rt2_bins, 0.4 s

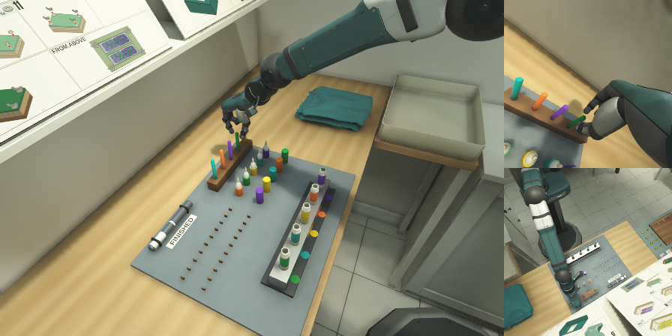R 809 -94 905, 3 -1 -100, 99 -14 3, 11, tips 15 28 124, 15 66 125, 7 43 74. Camera 434 451 1383, 38 -62 -68, -87 -49 -4

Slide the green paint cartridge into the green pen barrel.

0 128 128 116 128 128 128 225 128 128 128 128 128 128 128 128 128
